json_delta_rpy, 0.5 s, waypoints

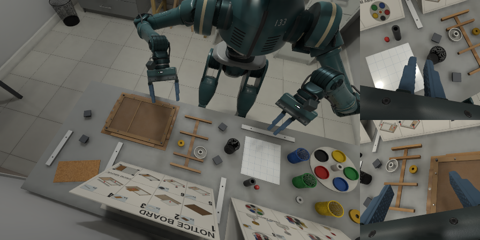R 413 -285 188, 68 30 -67, 26 -95 -17, 90. L 454 131 226, 54 -33 -78, -55 -83 -4, 14. Base. Camera 779 -126 775, -44 -12 -89, -27 96 1

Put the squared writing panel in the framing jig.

{"right": {"position": {"x": 61.1, "y": 90.3, "z": -29.4}, "rotation": {"roll": -4.9, "pitch": 10.0, "yaw": -32.8}}, "left": {"position": {"x": 8.5, "y": 34.8, "z": -32.0}, "rotation": {"roll": 5.7, "pitch": 9.2, "yaw": 32.8}}, "base": {"forward": -0.1, "left": -0.1, "turn_left": 0.0}}
